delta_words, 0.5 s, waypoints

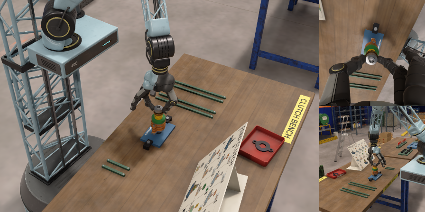R 13 1110 1303, -1 100 0, -95 -2 31, 28, tips 0 -28 176, 30 94 176, 0 23 178, -30 95 177. Base. Camera 1256, 1 65 76, 100 -1 0

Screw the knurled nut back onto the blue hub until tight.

R up 2 cw 51 close 15t500513496i500500500m500484494r500500500 B500500500
